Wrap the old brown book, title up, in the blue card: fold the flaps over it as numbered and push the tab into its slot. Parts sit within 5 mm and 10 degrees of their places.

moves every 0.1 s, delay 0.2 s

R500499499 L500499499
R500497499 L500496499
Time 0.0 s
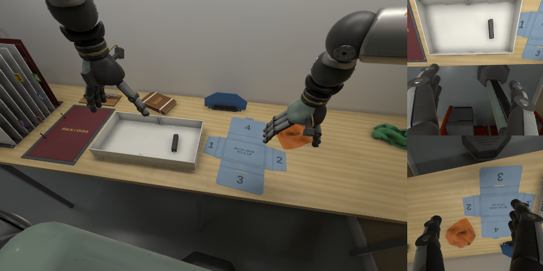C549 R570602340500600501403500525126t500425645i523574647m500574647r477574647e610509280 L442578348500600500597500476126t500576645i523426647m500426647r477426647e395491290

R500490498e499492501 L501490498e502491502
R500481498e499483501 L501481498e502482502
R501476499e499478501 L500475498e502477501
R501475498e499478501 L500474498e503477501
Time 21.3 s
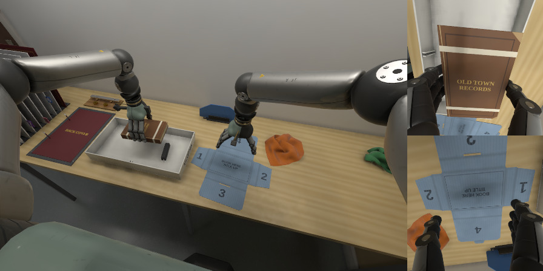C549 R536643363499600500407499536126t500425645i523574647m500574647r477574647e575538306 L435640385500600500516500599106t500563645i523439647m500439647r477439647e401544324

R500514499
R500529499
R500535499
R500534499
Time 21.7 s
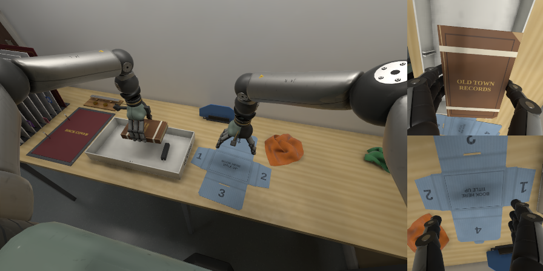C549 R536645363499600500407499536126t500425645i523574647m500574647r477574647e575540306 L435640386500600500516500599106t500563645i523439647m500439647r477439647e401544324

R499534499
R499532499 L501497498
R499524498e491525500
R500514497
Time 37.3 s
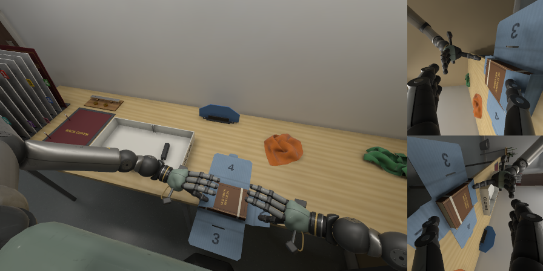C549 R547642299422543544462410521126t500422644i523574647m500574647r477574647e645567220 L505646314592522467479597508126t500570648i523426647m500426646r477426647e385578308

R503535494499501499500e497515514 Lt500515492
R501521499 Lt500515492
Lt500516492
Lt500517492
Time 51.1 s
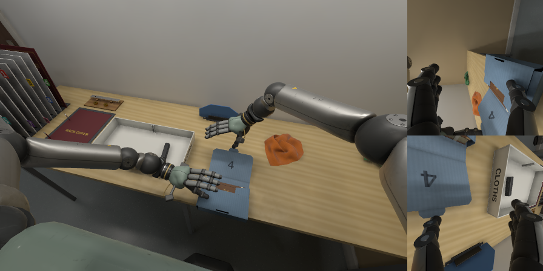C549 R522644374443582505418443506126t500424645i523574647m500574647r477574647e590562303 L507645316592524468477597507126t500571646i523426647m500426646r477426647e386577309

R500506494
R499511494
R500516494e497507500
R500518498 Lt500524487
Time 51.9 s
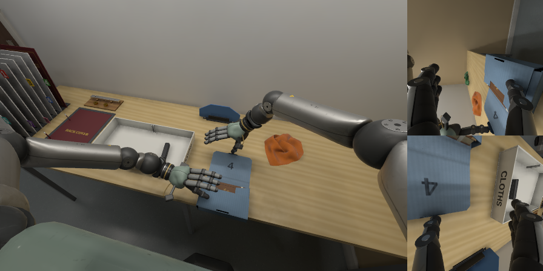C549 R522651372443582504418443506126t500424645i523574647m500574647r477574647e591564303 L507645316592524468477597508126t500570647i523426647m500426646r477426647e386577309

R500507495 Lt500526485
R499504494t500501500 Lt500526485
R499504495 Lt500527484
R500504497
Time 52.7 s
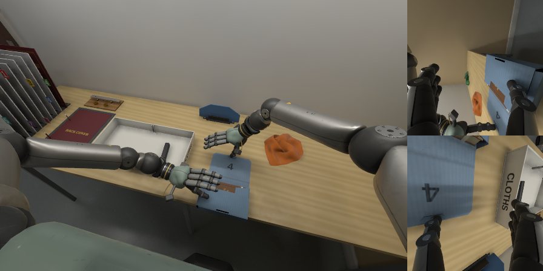C549 R521656371443582504418443506126t500425645i523574647m500574647r477574647e590568302 L507645316592524468478597508126t500572646i523426647m500426646r477426647e386577309

R518481498501503506500
R525486495501503507500
R527488494501503508500t500499500
R529489494501503508500
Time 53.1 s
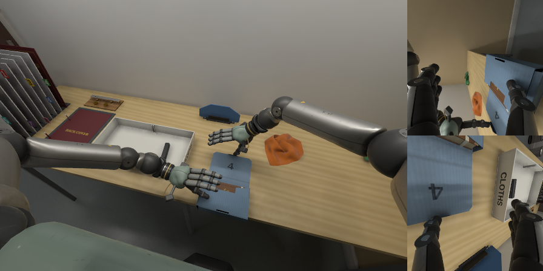C549 R527650370438578507422438509126t500425645i523574647m500574647r477574647e598567299 L507645316592524468478597507126t500571646i523426647m500426646r477426647e386577309

R536490493502505511500 Lt500525486
R544492492502506513500 Lt500525487
R545499491502505514500e529510470
R541505492503505515500 Lt500524487
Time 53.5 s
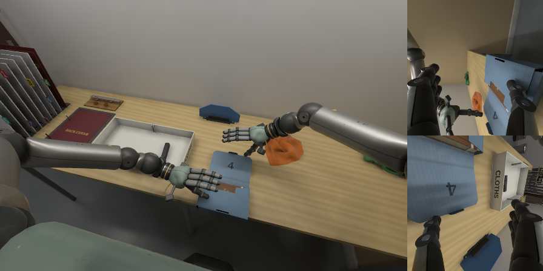C549 R541645367428568513433427512126t500424645i523574647m500574647r477574647e612569290 L507645316592524468478597507126t500571646i523426647m500426646r477426647e386577309

R527513494503504515500
R513517497503503513500
R504512500502502507500
R501504500
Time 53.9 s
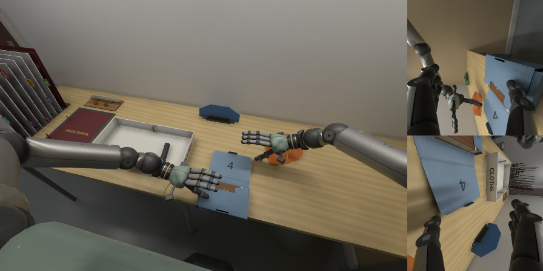C549 R555648365416550521451414512126t500424645i523574647m500574647r477574647e622576278 L506645316592524468477597508126t500571646i523426647m500426646r477426647e385577309

hold
R500499499500500500500
R499500500
R497503500
R494505500 Lt500524487
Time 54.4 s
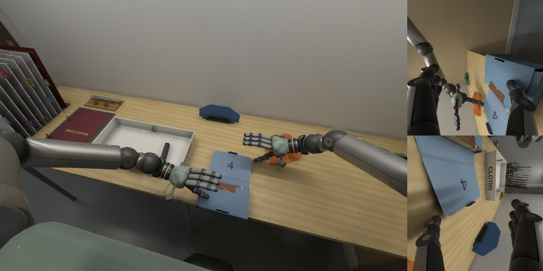C549 R556650365415547522455412512126t500424645i523574647m500574647r477574647e622580277 L506645316592524468477597508126t500571646i523426647m500426646r477426647e386577309

R492504497
R491501493
R490499490
R489499489
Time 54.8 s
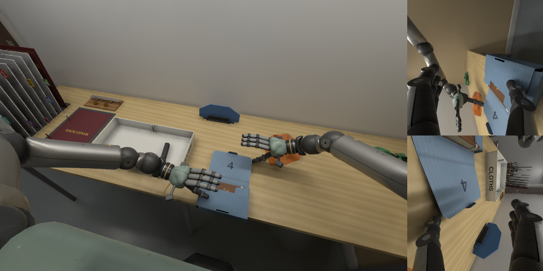C549 R553652364415547522455412511126t500424645i523574647m500574647r477574647e621581277 L506645316592524468477597508126t500571646i523426647m500426646r477426647e386577309

R489497489 Lt500523488
R489493488
R491487484500500501500
R492481479500500502500
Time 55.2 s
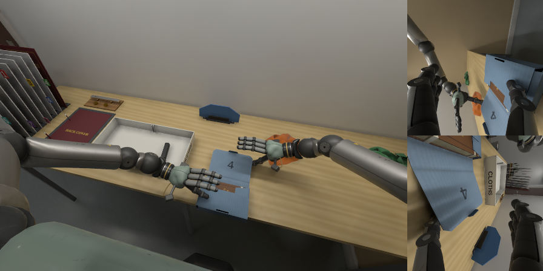C549 R548651359415547523454412512126t500424645i523574647m500574647r477574647e624582273 L506645316592524468477597508126t500571646i523426647m500426646r477426647e386577309

R494472475500500503500
R493466471500500503500t500501500
R492469466501500504500e519490473
R492475462501499505500
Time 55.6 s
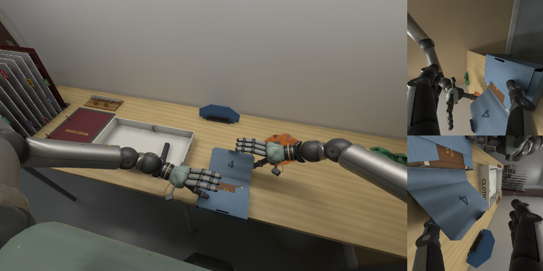C549 R545643351414545523456411511126t500424645i523574647m500574647r477574647e630580266 L506645316592524468477597508126t500571646i523426647m500426646r477426647e386577309

R493485460501499505500
R493493460501500505500
R494502463501500506500
R497508470501500507500
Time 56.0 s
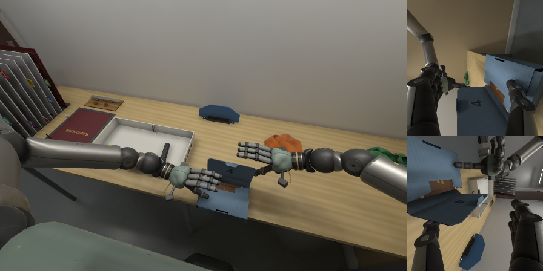C549 R542632336411540523461408510126t500424645i523574647m500574647r477574647e637577252 L506645316592524468477597508126t500571646i523426647m500426646r477426647e386577309

R499512478501500506500
R500511486501500505500
R500506494
R499503498t500499500
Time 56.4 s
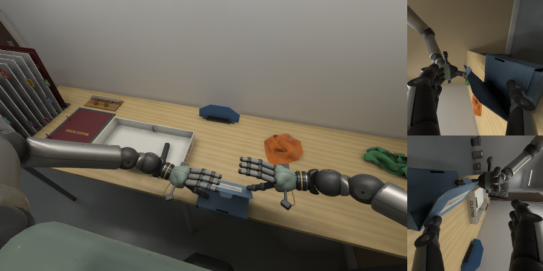C548 R540635323408532524469405508126t500425645i523574647m500574647r477574647e640579242 L506645316592524469477597508126t500571646i523426647m500426646r477426647e386577309

hold
hold
Lt500524487
R500501499t500498500 L499507500
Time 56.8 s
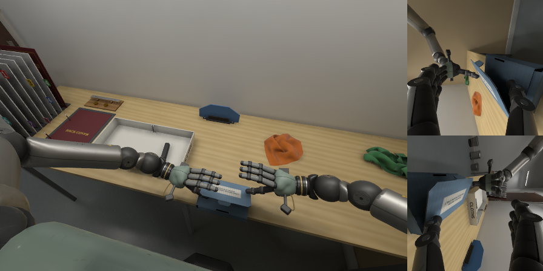C549 R540636321408530524471404507126t500426645i523574647m500574647r477574647e640580241 L506645316592524468477597508126t500571646i523426647m500426646r477426647e386577309

R500503498t500498499 L499505501
R500505497 L497504502
R500506496t500497498 L492502503
R499506495t500496498 L486501504
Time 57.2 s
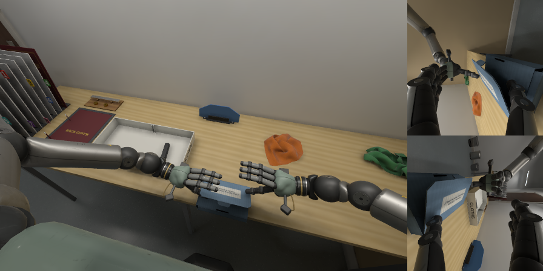C549 R540637321408529524471404507126t500426646i523574647m500574647r477574647e640580241 L506645316592524468477597507126t500572646i523426647m500426646r477426647e386577309

R499504496t500495498 L482500503t500521489
R499503497 L478499501
R499503498t500494498 L475497497500499501500t500516490
R499502498t500495498 L477498485503497501500t500511493
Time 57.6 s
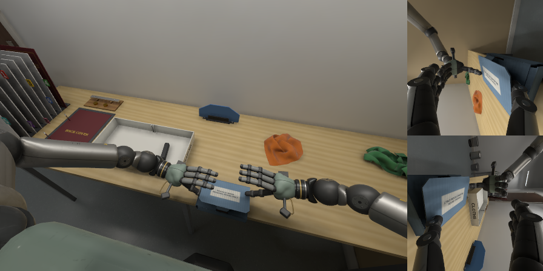C549 R540639319407529524472404507126t500427646i523574647m500574647r477574647e639581240 L502643318592523469478597508126t500577644i523426647m500426646r477426647e383575307

R499502498t500495497 L484497463509495500500t500500501
L496497450514494499500t500489507
R500501498 L514500451516494500500t500486508
L529503463515495500500t500488506e505512503
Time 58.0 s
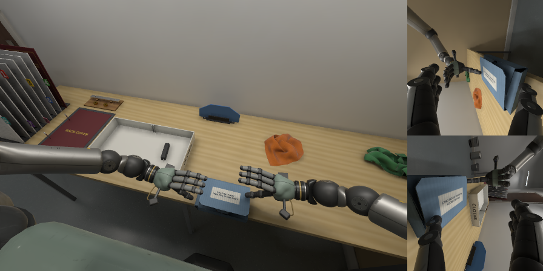C549 R540640318408530524471404507126t500425646i523574647m500574647r477574647e640581239 L494642310593525474477597512126t500590637i523426647m500426646r477426647e375571298

R500502500 L536504473512497500500
Rt500495498 L538504483510498500500
L540505489508498501500
L534504494506498501500
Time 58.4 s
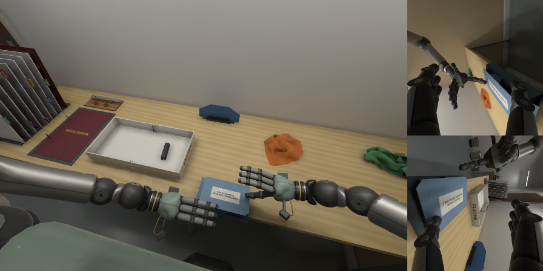C549 R540640318408529524471404507126t500425645i523574647m500574647r477574647e640581240 L507644293595530488476591533126t500577644i523426647m500426646r477426647e378578299

L516501497503499500500
hold
L499500499
hold
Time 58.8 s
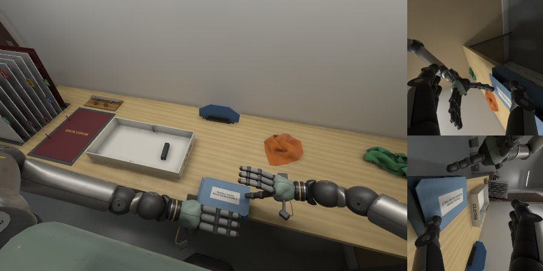C549 R540640318407529524472404508126t500425645i523574647m500574647r477574647e639581240 L518645291595531492474588539126t500576644i523426647m500426646r477426647e384584303

L500500500
R500501500 L500501502500501500500
L500502503
Rt500494497 L501501504500501500500
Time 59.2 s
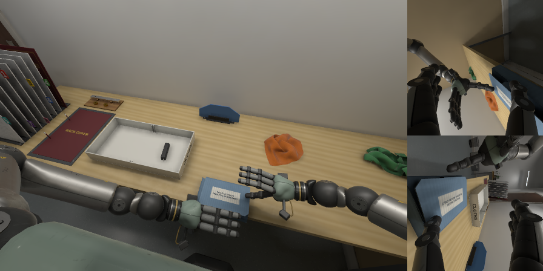C549 R540640318408530524471404507126t500425645i523574647m500574647r477574647e640581240 L518645291595531492475588539126t500576644i523426647m500426646r477426647e384584303

R500501500 L501500504
L501499503
L500500502
R500502499 L500500502
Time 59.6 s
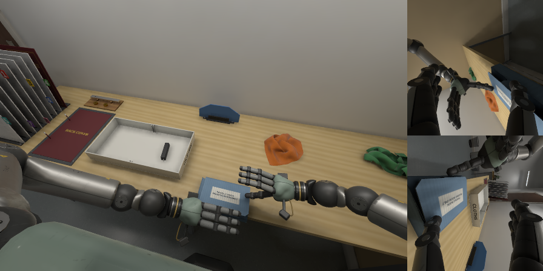C549 R540641318408530524471404508126t500425645i523574647m500574647r477574647e639581240 L518646293595531490475588540126t500576645i523426647m500426646r477426647e385584304

L500500502501500500500
R500502500t500493497
R500502500 L500500499
R500503500 L499500494
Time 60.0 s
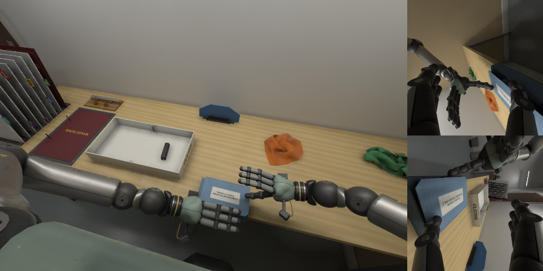C549 R540641318408529524471404507126t500425645i523574647m500574647r477574647e639582240 L518646294595531490475588540126t500575645i523426647m500426646r477426647e385584304

L498500492t500501500
hold
Rt500493497
hold
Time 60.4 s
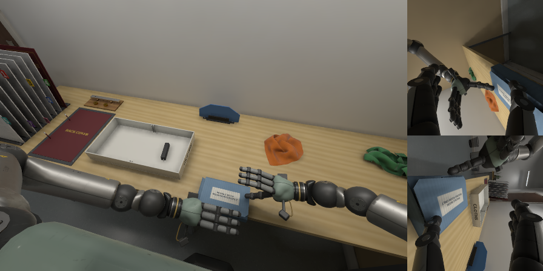C549 R540641318407529524472404508126t500425645i523574647m500574647r477574647e639582240 L518646293595531491475588540126t500576645i523426647m500426646r477426647e384584303

hold
hold
R500502499
R500504499t500493496
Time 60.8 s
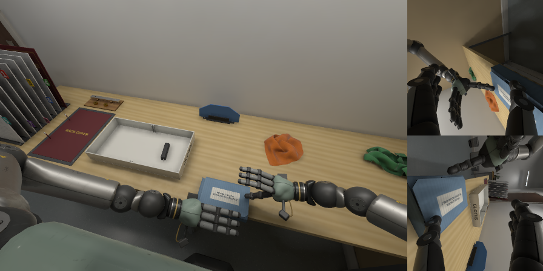C549 R540641318407529524472404508126t500424645i523574647m500574647r477574647e639582240 L518646292595531491475588540126t500576645i523426647m500426646r477426647e384584303

R500504500500500500500
R500505500
L499500499
Rt500490496
